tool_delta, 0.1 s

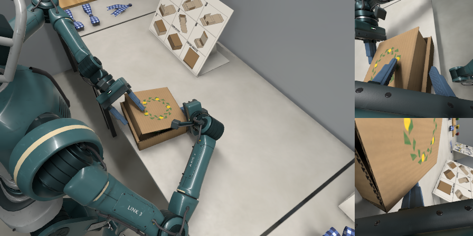R 28 721 577, -37 53 76, -23 -85 48, 0. L -149 685 528, 64 60 -48, -77 52 -37, 71. Base. Camera 1616, 1 80 60, 100 -1 0

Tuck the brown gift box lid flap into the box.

R501499501500500500501 L499498501501500500499 B500500500
